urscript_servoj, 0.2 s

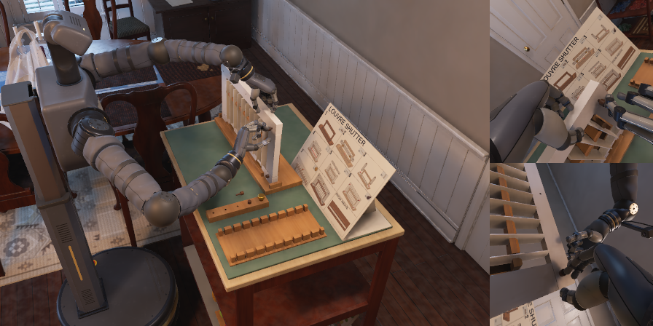R joints 62 70 -87 109 -87 -44 109, 611 -263 271, 100 -1 -4, 4 71 71, 23, tips 15 28 125, 24 65 125, 6 66 126, -10 40 66, -21 39 59. L joints 102 -14 -85 44 76 -66 34, 642 -187 318, 4 -2 -100, -89 46 -5, 20, tips 15 -23 124, 15 -73 126, 6 -43 74, -10 -40 66, -22 -39 59. Torso joints 733. Base. Camera 48 -1435 1191, 30 72 -63, 92 -39 -1
servoj([1.0746, 1.2151, -1.5182, 1.9053, -1.5193, -0.7736, 1.8988]) # right
rq_move(195) # right
set_thumb([0.015, 0.028, 0.125]) # right
set_index([0.024, 0.065, 0.125]) # right
set_middle([0.006, 0.066, 0.126]) # right
set_ring([-0.010, 0.040, 0.066]) # right
set_little([-0.021, 0.039, 0.059]) # right
servoj([1.7817, -0.2357, -1.4855, 0.7742, 1.3194, -1.1546, 0.5994]) # left
rq_move(202) # left
set_thumb([0.015, -0.023, 0.124]) # left
set_index([0.015, -0.073, 0.126]) # left
set_middle([0.006, -0.043, 0.074]) # left
set_ring([-0.010, -0.040, 0.066]) # left
set_little([-0.022, -0.039, 0.059]) # left
set_torso([0.733])
set_base([0.000, 0.000, 0.0000])

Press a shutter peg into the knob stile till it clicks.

servoj([1.1213, 1.1907, -1.5631, 1.8631, -1.5140, -0.7740, 1.9206]) # right
rq_move(194) # right
set_index([0.024, 0.066, 0.126]) # right
servoj([1.7554, -0.2731, -1.4912, 0.7018, 1.3405, -1.1664, 0.5504]) # left
rq_move(205) # left
set_index([0.016, -0.071, 0.127]) # left
set_little([-0.021, -0.039, 0.059]) # left
set_torso([0.731])
set_base([0.000, 0.000, 0.0002])
